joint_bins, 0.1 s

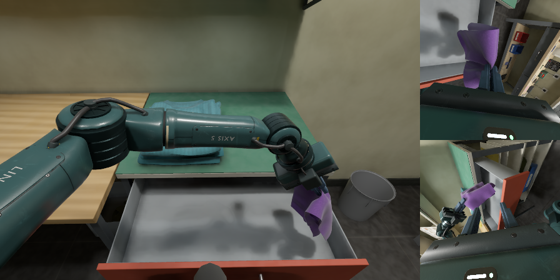R joints -19 121 -79 135 -101 -67 70, 213 -372 878, 80 36 -47, -44 -19 -88, 44. L joints 86 -8 -98 75 -85 43 79, 409 -256 903, 0 -63 -78, 0 -78 63, 4. Torso joints 360. Base. Head 0 40. Camera 114 0 1297, 77 0 -64, 0 -100 0

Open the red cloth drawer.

128 128 128 128 128 128 128 102 126 123 126 121 128 129 127 5 128 128 128 128 128 128
